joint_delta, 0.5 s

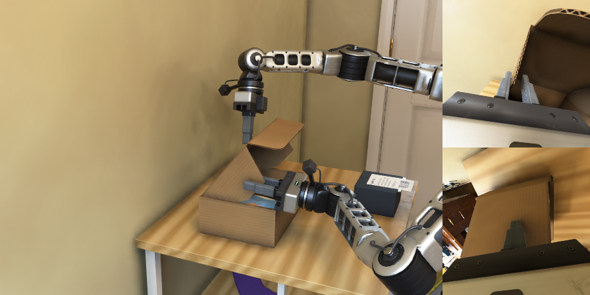R joints 98 16 -93 47 -65 85 41, 591 -80 199, -2 35 -94, -18 -92 -34, 0. L joints 42 35 -73 110 -46 -63 96, 547 91 153, 99 -10 9, -11 -99 7, 22. Torso joints 358. Base. Camera 337 1217 652, 23 -91 -34, -97 -24 0

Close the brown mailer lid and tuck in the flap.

R498505499513499496506500 L440536490600470444467500 B500500500
